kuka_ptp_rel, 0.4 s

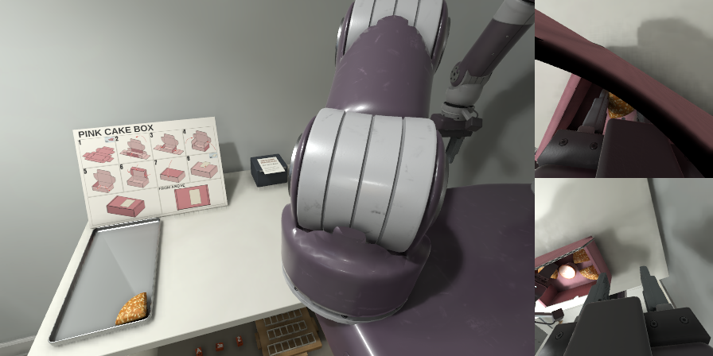R joints 21 19 39 90 0 32 -10, 414 -324 1067, 0 1 -100, -19 -98 0, 50. L joints -37 57 33 68 -21 19 76, 431 -57 893, 13 5 -99, 33 -94 -1, 45. Torso joints 876. Base. Camera -102 312 1418, 82 -22 -53, -26 -97 -1

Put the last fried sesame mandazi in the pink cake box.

L: PTP_REL {A1 0.16, A2 1.35, A3 -0.12, A4 -0.90, A5 0.37, A6 -0.50, A7 -0.34}
L: GRIP(63.7)
